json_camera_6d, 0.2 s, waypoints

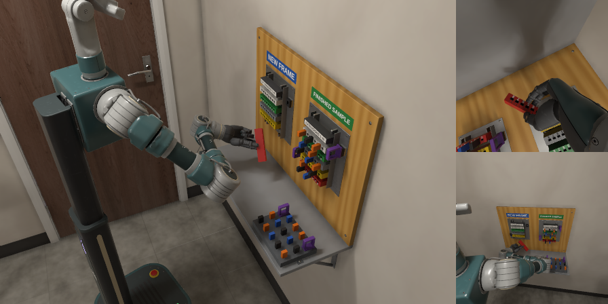R 108 -26 1525, 90 23 -38, 37 7 92, 16, tips 16 29 124, 24 61 125, 7 61 125, -10 43 56, -22 42 51. Base. Camera 1974, -3 -79 -62
{"arm": {"position": [0.108, -0.026, 1.525], "rotation": [-0.241, 0.970, 0.025, 0.375, 0.070, 0.925], "gripper": 0.016, "thumb": [0.016, 0.029, 0.124], "index": [0.024, 0.061, 0.125], "middle": [0.007, 0.061, 0.125], "ring": [-0.010, 0.043, 0.056], "little": [-0.022, 0.042, 0.051]}, "base": [0.000, 0.000, 0.000]}

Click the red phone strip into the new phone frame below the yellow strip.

{"arm": {"position": [0.109, -0.047, 1.533], "rotation": [-0.163, 0.949, -0.270, 0.317, 0.309, 0.897], "gripper": 0.002, "thumb": [0.017, 0.040, 0.121], "index": [0.023, 0.056, 0.124], "middle": [0.005, 0.055, 0.123], "ring": [-0.010, 0.042, 0.056], "little": [-0.021, 0.041, 0.051]}, "base": [0.001, 0.000, 0.001]}
